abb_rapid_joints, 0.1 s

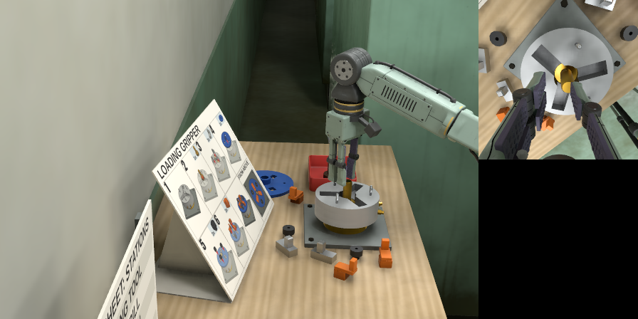R joints -89 108 69 95 -111 -108 15, 602 291 1005, 0 0 -100, -48 -88 0, 30. Torso joints 586. Base. Camera 289 1679 1656, 34 -85 -40, -93 -38 0
MoveAbsJ [-89.0,108.0,69.0,95.5,-111.3,-107.9,15.4], vmax, fine, tool0;
g_MoveTo 30.1;
Set_torso [585.6];
Set_base [0.0,0.0,0.0];

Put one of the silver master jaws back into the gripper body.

MoveAbsJ [-85.4,108.7,71.9,85.1,-107.9,-108.8,24.6], vmax, fine, tool0;
g_MoveTo 23.5;
Set_base [0.1,0.0,0.0];
